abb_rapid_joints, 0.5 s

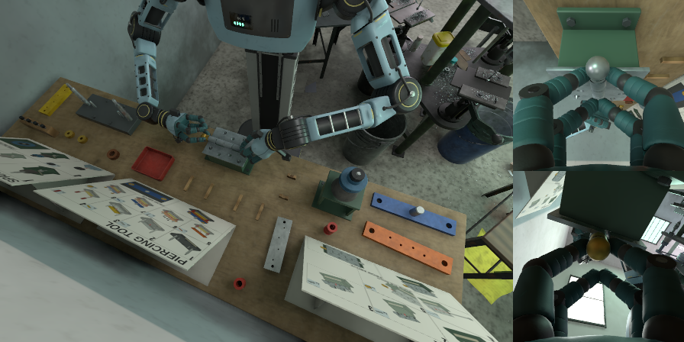R joints -11 49 -21 99 142 -63 138, 356 -129 898, 12 99 0, -93 12 -34, 13, tips 18 -14 131, 19 15 131, -19 7 128, -19 -4 128. L joints 38 45 -57 114 -97 67 44, 383 32 898, -9 -63 -77, 99 -13 0, 12, tips 19 13 130, 19 -15 131, -19 -6 128, -19 6 128. Torso joints 720. Base. Camera 732 183 1558, -39 -14 -91, -26 96 -4
T_ROB_R: MoveAbsJ [-10.9,48.8,-20.9,99.3,141.6,-62.6,138.4], vmax, fine, tool0;
T_ROB_R: g_MoveTo 12.8;
T_ROB_R: Set_thumb [18.2,-14.4,130.7];
T_ROB_R: Set_index [18.6,14.6,131.2];
T_ROB_R: Set_middle [-18.6,6.7,128.5];
T_ROB_R: Set_ring [-18.6,-4.4,128.0];
T_ROB_L: MoveAbsJ [38.0,44.7,-56.9,113.6,-97.1,66.8,44.3], vmax, fine, tool0;
T_ROB_L: g_MoveTo 11.9;
T_ROB_L: Set_thumb [19.0,13.1,130.4];
T_ROB_L: Set_index [18.6,-15.0,130.5];
T_ROB_L: Set_middle [-18.6,-5.6,127.9];
T_ROB_L: Set_ring [-18.6,5.6,128.0];
Set_torso [720.2];
Set_base [0.0,0.0,0.0];

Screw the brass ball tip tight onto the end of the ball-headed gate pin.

T_ROB_R: MoveAbsJ [-15.2,43.1,-14.5,99.5,134.7,-66.0,107.4], vmax, fine, tool0;
T_ROB_R: g_MoveTo 22.5;
T_ROB_R: Set_thumb [18.1,-18.6,131.1];
T_ROB_R: Set_index [18.6,19.7,131.5];
T_ROB_R: Set_middle [-18.6,10.8,128.7];
T_ROB_R: Set_ring [-18.6,-8.6,128.3];
T_ROB_L: MoveAbsJ [37.8,44.7,-57.0,113.4,-97.1,66.6,44.0], vmax, fine, tool0;
T_ROB_L: g_MoveTo 0.0;
T_ROB_L: Set_thumb [19.4,-0.1,124.5];
T_ROB_L: Set_index [17.6,4.9,121.6];
T_ROB_L: Set_middle [-18.6,5.3,122.2];
T_ROB_L: Set_ring [-18.6,-5.6,122.3];
Set_base [0.1,-0.1,0.0];
